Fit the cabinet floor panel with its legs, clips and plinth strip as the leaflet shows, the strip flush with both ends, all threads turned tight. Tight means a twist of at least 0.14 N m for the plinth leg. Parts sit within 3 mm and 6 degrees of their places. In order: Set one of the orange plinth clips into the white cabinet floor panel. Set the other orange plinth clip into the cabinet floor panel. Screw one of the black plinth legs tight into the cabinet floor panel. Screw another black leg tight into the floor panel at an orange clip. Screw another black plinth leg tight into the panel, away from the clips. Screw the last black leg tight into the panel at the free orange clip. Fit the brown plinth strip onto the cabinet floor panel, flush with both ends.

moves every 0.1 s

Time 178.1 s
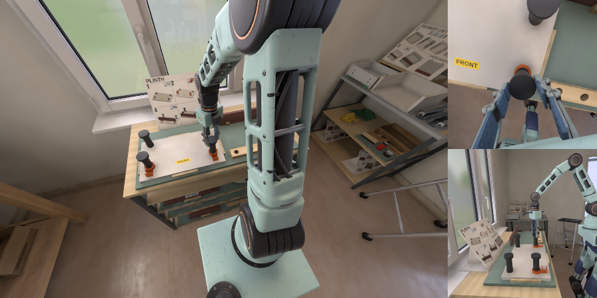C552 R485632370499600501571500571050e515507307 E483552

hold
R501500501500498500514e504501502
R501500501500494500500
R501500501500475500500
R500500500500455500500
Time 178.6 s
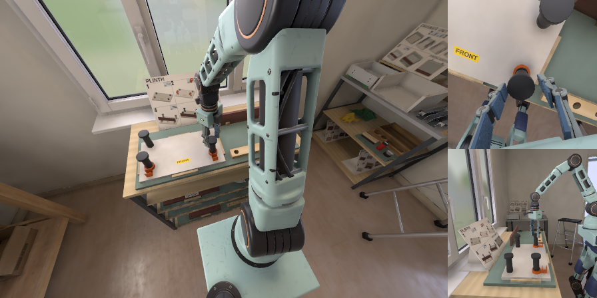C552 R485632370499600501550500587064e516507307 E483552

R500500499500447500500
R500500500500446500500
R499501500500446500500e512502506
R499501500501445500500
R501500500501446500500
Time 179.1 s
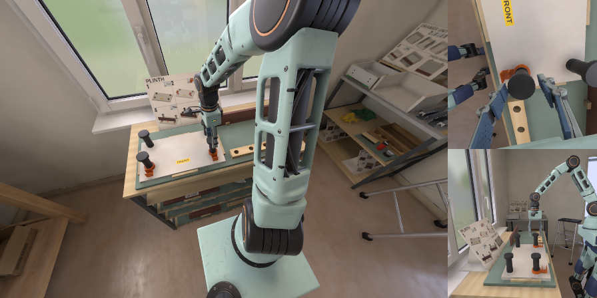C552 R485632370499600501451498587064e522508310 E483552

R500500499500445500500e513503506
R500500499500445499500
R500500500500446500500
R500500500500446500500e515506508
R500500501500446500500
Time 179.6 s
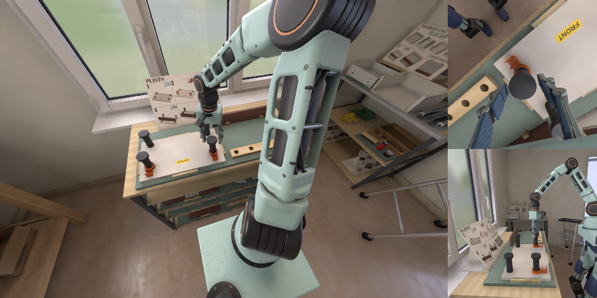C552 R485632370499600501400499501064e529510313 E483552

R500501500500446500500
R500501500500446500500
R500500500500445500500e518509509
R500500500500445500500
R500500500500446500500e519510510
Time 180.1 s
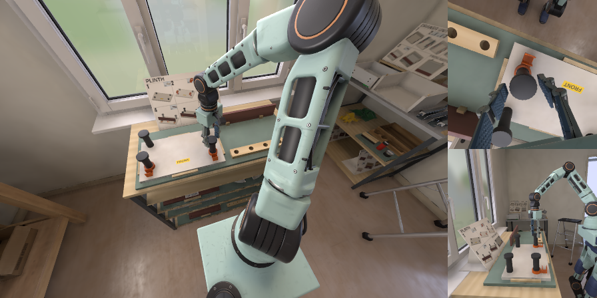C552 R485632370499600501449500414064e538514317 E483552

R500500499500446500500
R500501500500447500500e519513511
R500501500500446500500
R500500500501445500500
R499500500501446500500e519517511
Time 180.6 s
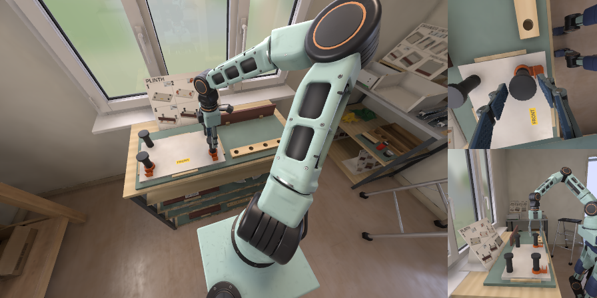C552 R485632370499600501547502412064e548521323 E483552

R499500500500446499500
R500501501500446500500
R500500500500446500500e517520512
R501500499500449500476
R500500500500467500500
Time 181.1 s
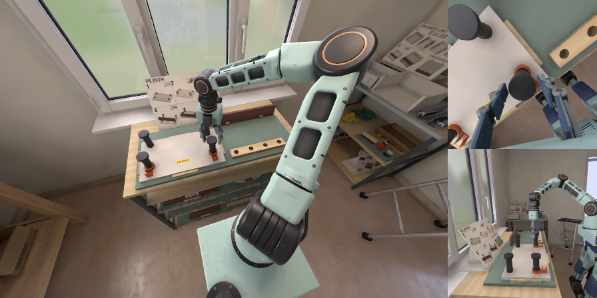C552 R485632370499600501599501489062e558532329 E483552

R500501500500491500500
R500501500500521500500
R500501500500544500500e488484492
R500501500500554500500
R500501500500556500500
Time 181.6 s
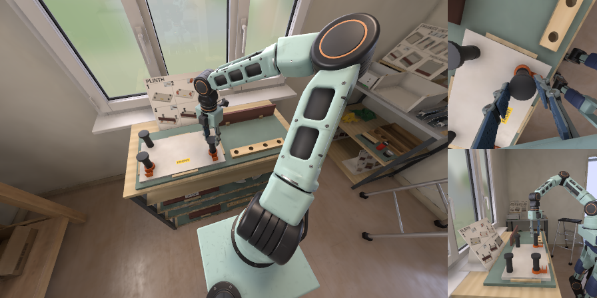C552 R485632370499600501576501435050e554527327 E483552

R500501500500555500500e482483489
R500501500500555500500
R500501500500555500500
R500501500500556500500
R500501501500554500500e482488491
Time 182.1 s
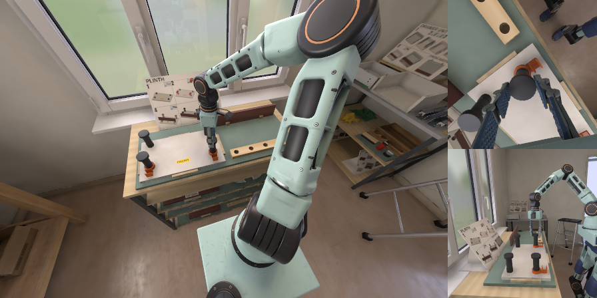C552 R485632370499600501481501402050e543517320 E483552

R500501501500554500500
R500501501500555500500
R500501501499556500500
R500501501500555500500e485493493
R500501502500555501500
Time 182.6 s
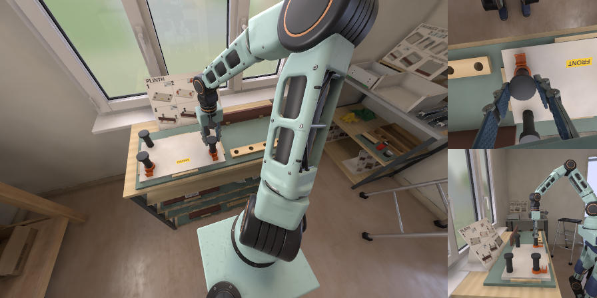C552 R485632370500600501406500467050e533512315 E483552

R501500502500554501500
R501500502500555501500
R501500502500555501500
R501500502500555501500e489497495
R501500502500555501500
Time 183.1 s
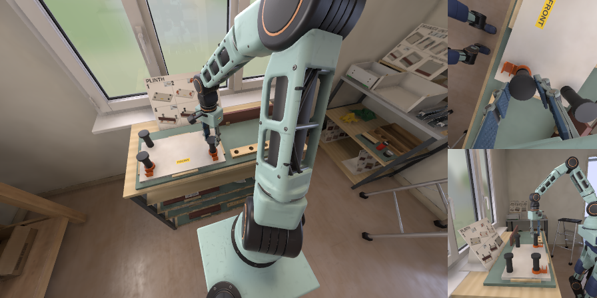C552 R485632370499600500424499565050e525509312 E483552

R502500502501555500500
R502500502501555500500
R502500501501555500500
R502500501501554500500e492498495
R502500501500554500500
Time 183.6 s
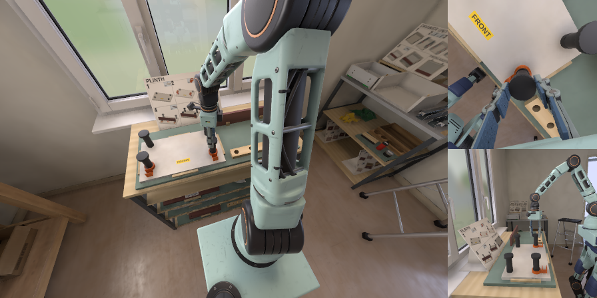C552 R485632370499600500518500598050e519508309 E483552

R502500501500555500500
R502500501500551500500
R502500501500531500500
R502500500500511500500
hold
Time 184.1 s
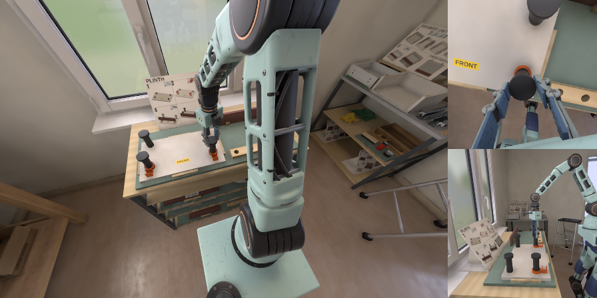C552 R485633370499600501571500571050e515507307 E483552

hold
R502500500500498500514
R502500500500493499500
R501500500500475499500
R499500500500456500500
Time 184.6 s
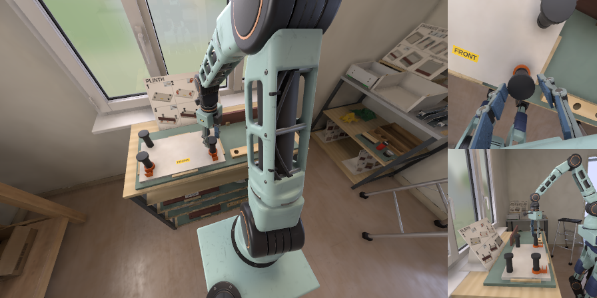C552 R485632370499600501550499586064e516507308 E483552

R500500500500447500500e513502506
R500500500500445500500
R500501500500446500500
R500501500500445500500
R500500499500445500500
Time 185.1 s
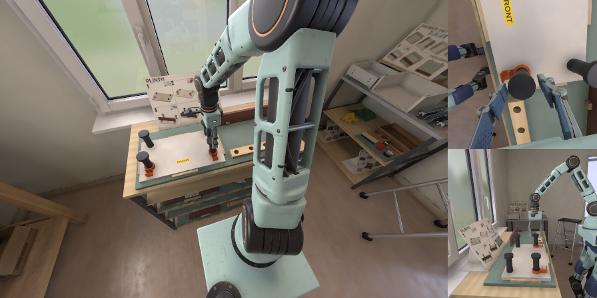C552 R485633370499600501451499587064e522508310 E483552

R500500500500445500500e514503506
R500500500500445500500
R500500500500446500500
R500500500500446500500e515505507
R500501500500445500500
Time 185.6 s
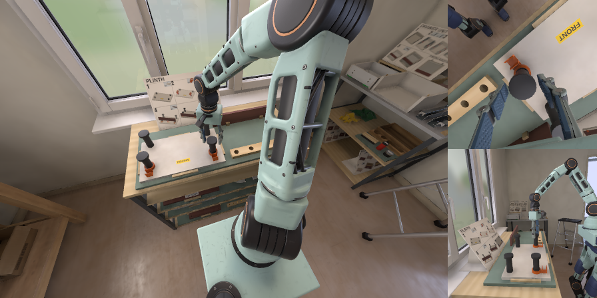C552 R485633370499600501400499501064e529510313 E483552

R500501500500446500500
R500500500500446500500e517507508
R500500500500446500500
R500500500500446500500
R500500500500445500500e519510509
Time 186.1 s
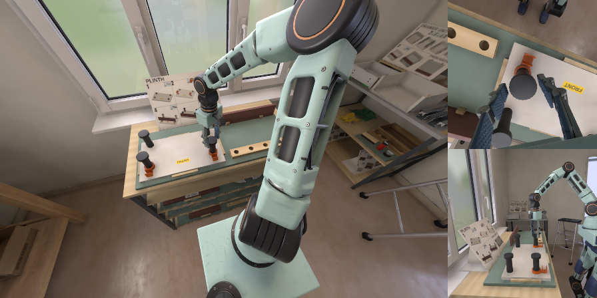C552 R485632370499600501448500414064e538514318 E483552

R500500500500446500500
R500501500500446500500e520513511
R499501499500446500500
R500500500500445500500
R500500500501445500500e520517511
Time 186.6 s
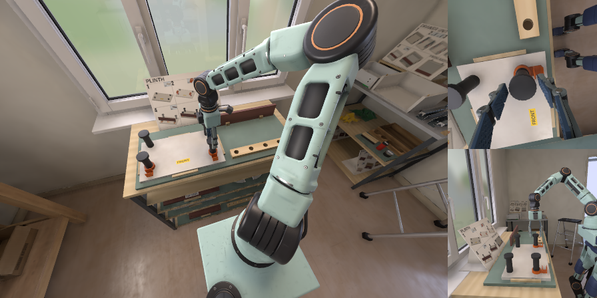C552 R485633370499600501547501412064e548522324 E483552

R500500500501446500500
R500501500500446500500
R499501500500446500500
R500500500500449500476e515520511
R500500500500467499500
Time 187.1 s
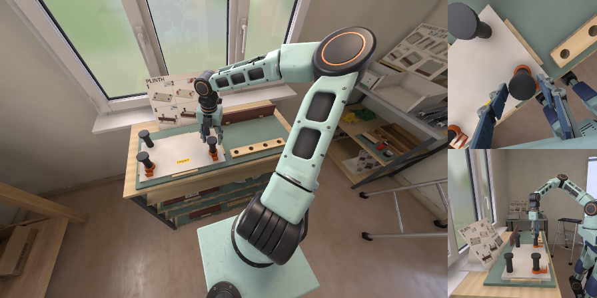C552 R485633370499600501599501489058e558532329 E483552

R500500500500491500500
R499500500500520500500
R500501499500544500500e488485491
R500501499500554500500
R500501499500556500500
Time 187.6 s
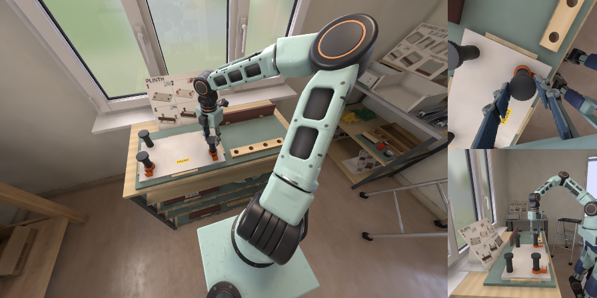C552 R485632370499600501576501435050e554527327 E483552

R500501500500556500500e483481489
R500501500500554500500
R500501500500555500500
R499501500500555500500e481486490
R499501500500555500500
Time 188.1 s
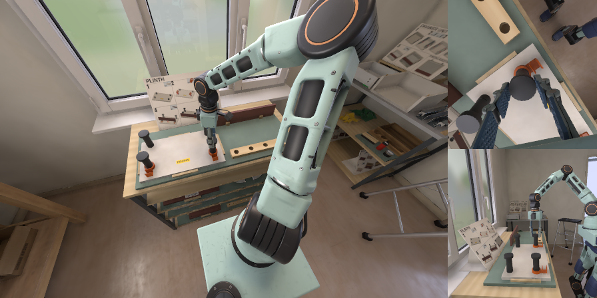C552 R485633370499600501481501402050e544518321 E483552

R499500501500555500500
R500500501500554500500
R500500501500555500500e483492492
R500500502500555500500
R500500502500555500500
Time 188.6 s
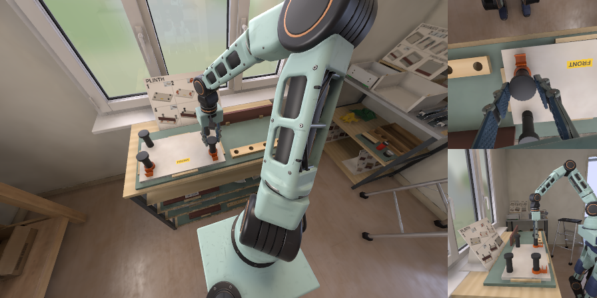C552 R485633370499600501406500467050e534512316 E483552

R500500502500555500500
R501500502500555501500e487495495
R501500502500556501500
R501500502500555501500
R501500502500555500500
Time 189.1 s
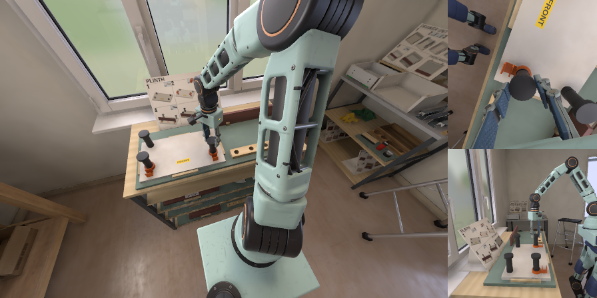C552 R485633370499600500424499565050e525510312 E483552

R502500502500555500500
R502500502501554500500e491498495
R502500502501555500500
R502500501500555500500
R502500501500555500500
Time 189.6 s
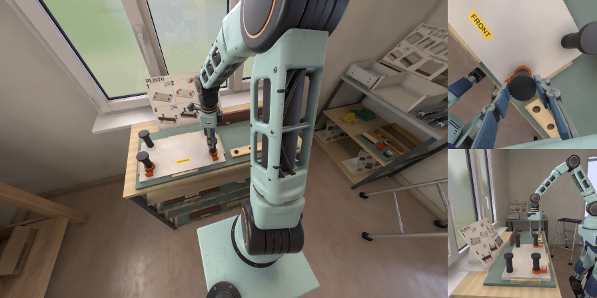C552 R484633370499600501518500598050e519508310 E483552

R502500501500555500500
R502500501500551499500
R502500501500531499500
R502499500500511500500
hold
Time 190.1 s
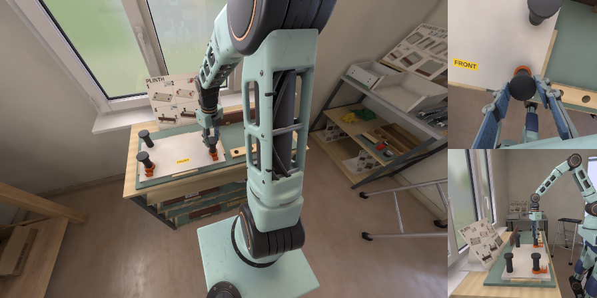C552 R485634370499600501571500571050e514508307 E483552

hold
R502499500500498499514
R502499500500494499500
R502500500500475500500e509501504
R500501500500456500500
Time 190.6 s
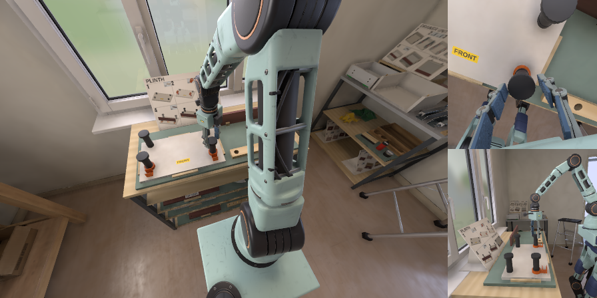C552 R485634370499600501550499586064e516508308 E483552

R500501500500447500500
R499500500500445499500
R500500500500446499500
R500500499500446500500e514503506
R500500499500447500500
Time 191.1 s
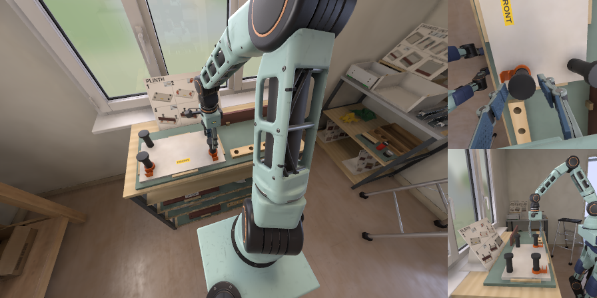C552 R485633370499600501452499587064e522509311 E483552

R501500500500446500500
R500501500500446500500
R500501500500446500500
R500500500500447500500e516506508
R500500500500446500500
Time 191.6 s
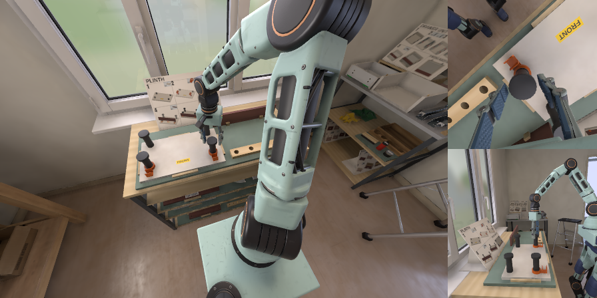C552 R485633370499600501400499503064e529511314 E483552

R500500500500447500500
R499500500500447500500
R500500500500446499500e518509509
R500500500500450500476
R500500500500468500500
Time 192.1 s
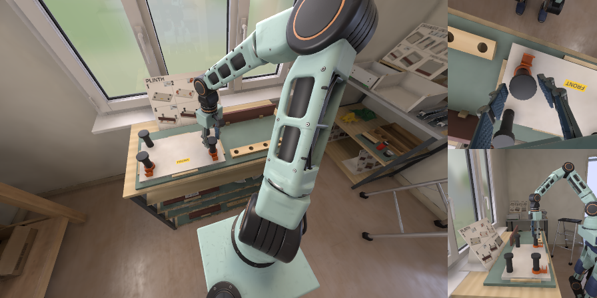C552 R485633370499600501440500420062e538515318 E483552

R500500500500492500500
R500501500500520500500
R501501501500544500500
R501501501500554500500
R501501501500556500500e485493493
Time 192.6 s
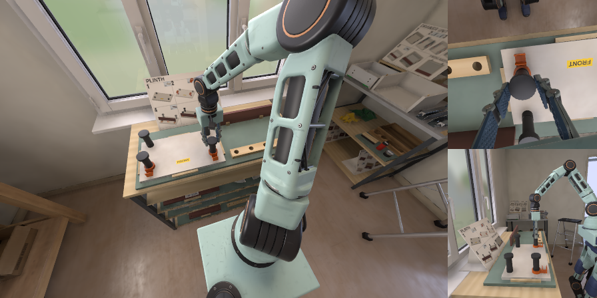C552 R485633370499600501406499467050e533512316 E483552

R501501501500556500500
R501501501500555500500
R501501501500555500500
R501500501500555500500
R501500501500556500500e489497495
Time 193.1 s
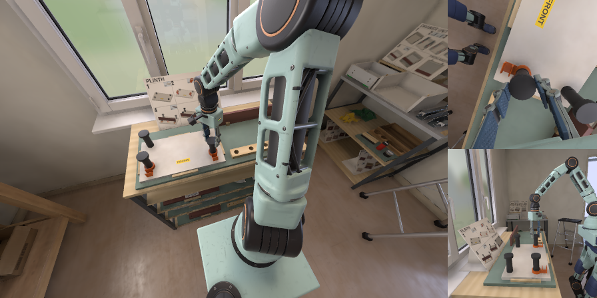C552 R485634370499600501424499565050e525509312 E483552

R501500501500555500500
R501500501500555500500
R501500501500555500500
R501500501500555500500
R501500501500556500500
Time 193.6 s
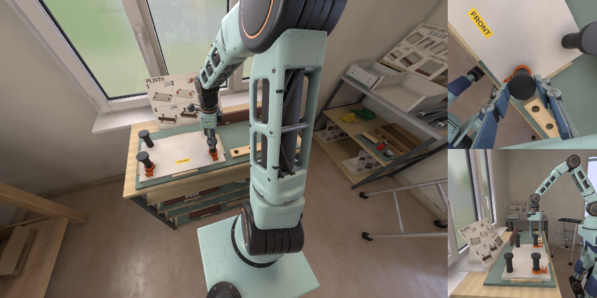C552 R485634370500600501516499599051e518508310 E483552

R501500501500557501500e492499496
R500500501500553501500
R500500502500536500500
hold
R500500502
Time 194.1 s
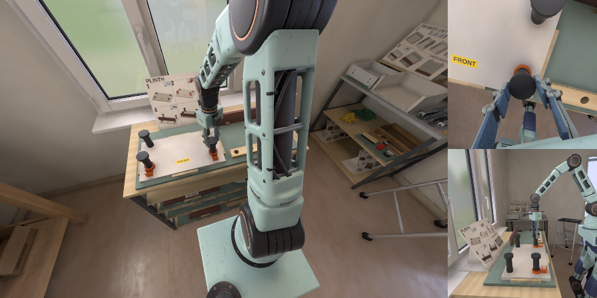C552 R485634370499600500568500573050e515508308 E483552

hold
R500500502501504500518
hold
hold
R500500500
hold
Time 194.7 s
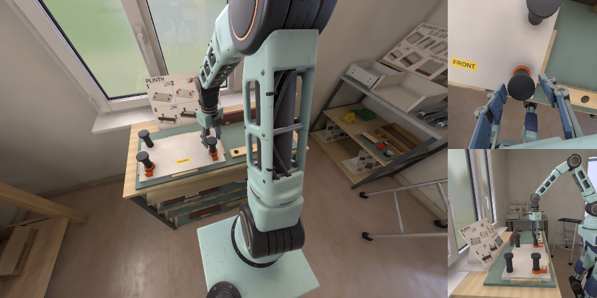C552 R485634370499600501570500571068e515508308 E483552

hold
R500499500
R500494500500498500500
R500487500500495500487
R502477503501492501500
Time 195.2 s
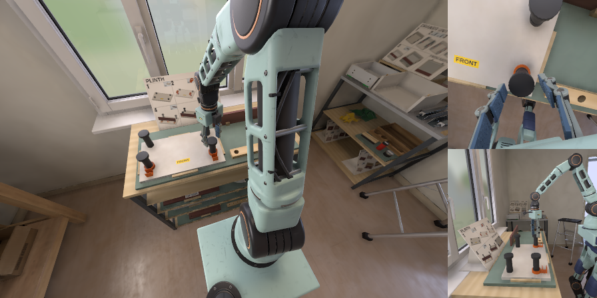C552 R485630370499600501567500575063e515507306 E483552

R505471508504489501500
R513475519507487501500
R519484530510486501500
R524494537511486501500
R525499538511486500500
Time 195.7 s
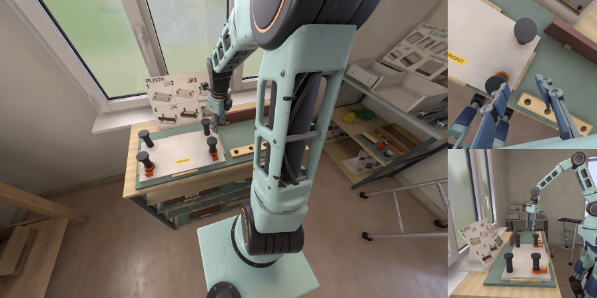C552 R494620385495598517546487588055e520504301 E483552

R526501538511486498500
R527501540510485496500
R529501542507484495500e514509521
R529502543504484494500e516513526
R530502543501484493500
